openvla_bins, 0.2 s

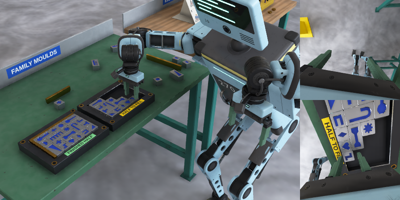R -83 -26 1651, 0 82 58, -79 -36 50, 43. L 296 95 1123, 0 82 57, -60 -46 65, 110. Base. Camera 997, 0 -82 -57

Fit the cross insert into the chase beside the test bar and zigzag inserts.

104 118 129 128 129 129 112 128 128 128 128 128 128 255 128 128 128
